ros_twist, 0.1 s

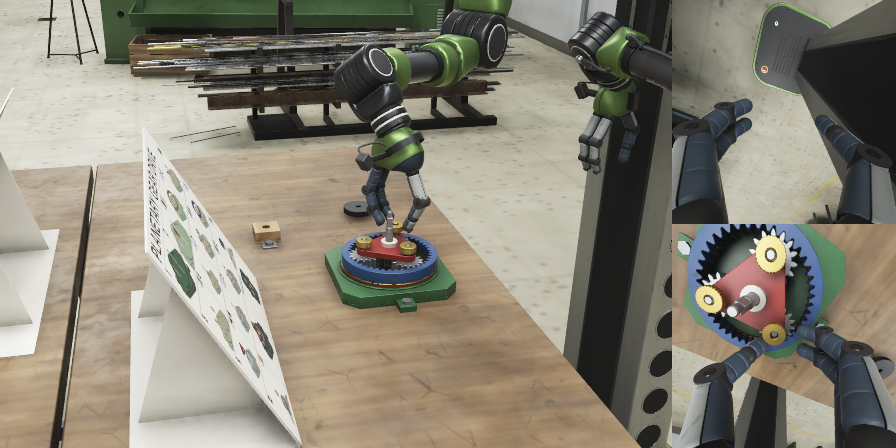R 485 113 82, 0 0 -100, 46 -89 0, 31, tips 0 -26 146, 12 22 147, -12 21 146. L 39 65 112, -1 0 -100, -97 -24 0, 70, tips 0 44 146, 12 -42 147, -12 -44 146. Base. Camera 1010 1247 622, -32 -86 -41, -94 35 0

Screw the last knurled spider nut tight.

right_twist: {linear: {x: 0.077, y: 0.040, z: 0.007}, angular: {x: 0.00, y: 0.00, z: 0.00}}
right_gripper: {position: 0.019}
right_thumb: {thumb_x: 0.000, thumb_y: 0.000, thumb_z: 0.000}
right_index: {index_x: 0.000, index_y: 0.000, index_z: 0.000}
right_middle: {middle_x: 0.000, middle_y: 0.000, middle_z: 0.000}
left_twist: {linear: {x: 0.000, y: 0.000, z: 0.000}, angular: {x: 0.00, y: 0.00, z: 0.00}}
left_gripper: {position: 0.070}
left_thumb: {thumb_x: 0.000, thumb_y: 0.000, thumb_z: 0.000}
left_index: {index_x: 0.000, index_y: 0.000, index_z: 0.000}
left_middle: {middle_x: 0.000, middle_y: 0.000, middle_z: 0.000}
cmd_vel: {linear: {x: 0.000, y: 0.000}, angular: {z: 0.00}}
